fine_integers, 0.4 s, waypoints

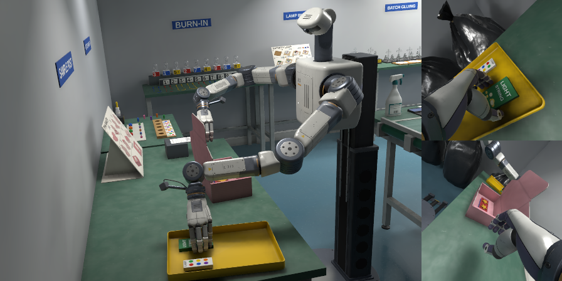R 496 -256 942, 2 18 -98, 9 98 18, 36, tips 15 22 124, 21 72 125, 4 72 125, -12 73 122, -27 75 109. L 682 419 818, 0 0 -100, -10 -99 1, 71, tips 15 -4 125, 21 -90 125, 4 -89 125, -12 -91 121, -28 -92 108. Base. Camera 815 1592 1544, -16 -94 -31, -98 19 -7
49605,-25588,94173,1486,31144,2772,3554,1546,2161,12379,2106,7203,12512,384,7227,12513,-1244,7283,12156,-2709,7487,10926,68184,41940,81834,31324,-1608,-19,7079,1496,-374,12468,2074,-8956,12534,407,-8949,12482,-1231,-9087,12137,-2766,-9219,10817,0,0,0

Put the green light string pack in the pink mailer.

49623,-25544,94163,1486,31147,2768,3533,1558,2144,12381,2101,7153,12507,387,7231,12509,-1241,7369,12155,-2719,7482,10929,68145,41929,81627,31306,-1615,-26,6198,1499,-793,12468,2075,-8486,12534,423,-8458,12575,-1231,-8587,12137,-2766,-8719,10917,0,4,0
